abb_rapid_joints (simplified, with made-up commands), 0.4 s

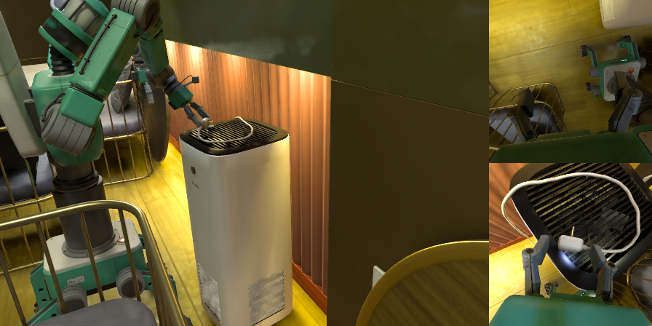R joints 143 -10 53 108 -73 -69 134, 449 -35 778, 51 -39 -76, -60 -80 0, 68. L joints 170 37 20 133 -47 -59 45, 330 306 800, 0 0 -100, 0 -100 0, 116. Torso joints 36. Base. Camera 43 -1335 1156, 36 85 -38, 91 -42 -6
T_ROB_R: MoveAbsJ [143.0,-10.3,53.0,107.5,-73.1,-69.0,133.7], v10, fine, tool0;
T_ROB_R: g_MoveTo 67.8;
T_ROB_L: MoveAbsJ [169.8,37.2,19.7,133.5,-46.6,-59.1,45.5], v10, fine, tool0;
T_ROB_L: g_MoveTo 116.0;
Set_torso [36.2];
Set_base [0.0,0.0,0.0];

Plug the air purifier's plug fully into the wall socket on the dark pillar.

T_ROB_R: MoveAbsJ [142.5,-9.8,53.4,107.4,-73.6,-69.5,133.9], v10, fine, tool0;
T_ROB_R: g_MoveTo 29.6;
